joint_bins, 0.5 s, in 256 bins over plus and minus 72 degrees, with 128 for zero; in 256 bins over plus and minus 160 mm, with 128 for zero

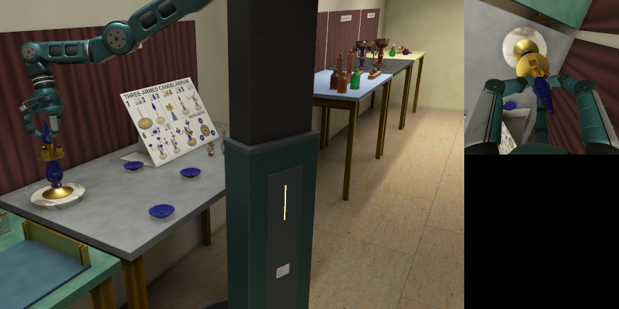R joints -51 54 34 17 -104 42, 428 445 223, 29 10 -95, 94 17 30, 29, tips 0 -23 150, 19 11 151, -20 12 151. Torso joints 826. Base. Camera -878 635 587, 78 -52 -35, -56 -83 -2

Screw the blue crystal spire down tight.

128 128 127 117 123 98 23 128 130 128 128 128 128 128 128 128 128 128 128 128
